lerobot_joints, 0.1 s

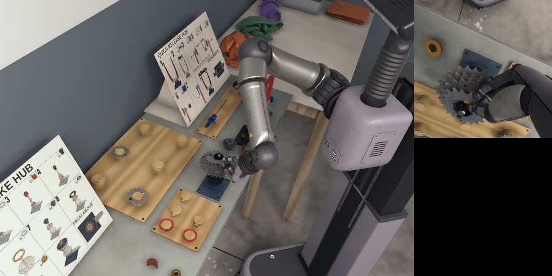R joints 117 14 57 114 -88 -90 -18, 406 -87 957, 35 -89 -29, -7 28 -96, 0, tips 12 32 104, 19 45 106, 4 44 105, -8 36 47. Torso joints 768. Base. Camera 790 721 1816, -27 -70 -66, -96 28 10
{"j1.pos": 117.3, "j2.pos": 13.5, "j3.pos": 56.7, "j4.pos": 114.1, "j5.pos": -88.2, "j6.pos": -90.3, "j7.pos": -18.3, "grip.pos": 0, "thumb_x.pos": 12.1, "thumb_y.pos": 32.1, "thumb_z.pos": 104.5, "index_x.pos": 19.3, "index_y.pos": 44.5, "index_z.pos": 105.5, "middle_x.pos": 4.0, "middle_y.pos": 44.3, "middle_z.pos": 104.9, "ring_x.pos": -8.2, "ring_y.pos": 35.8, "ring_z.pos": 47.0, "t1.pos": 768.2, "forward.pos": 0.0, "left.pos": 0.0, "turn_left.pos": 0.0}

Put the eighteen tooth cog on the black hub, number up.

{"j1.pos": 117.3, "j2.pos": 13.5, "j3.pos": 56.6, "j4.pos": 114.0, "j5.pos": -88.3, "j6.pos": -90.3, "j7.pos": -18.4, "grip.pos": 7, "thumb_x.pos": 12.1, "thumb_y.pos": 29.1, "thumb_z.pos": 104.5, "index_x.pos": 19.3, "index_y.pos": 48.5, "index_z.pos": 105.5, "middle_x.pos": 3.0, "middle_y.pos": 49.3, "middle_z.pos": 104.9, "ring_x.pos": -8.1, "ring_y.pos": 35.8, "ring_z.pos": 46.9, "t1.pos": 768.2, "forward.pos": 0.1, "left.pos": 0.1, "turn_left.pos": 0.0}
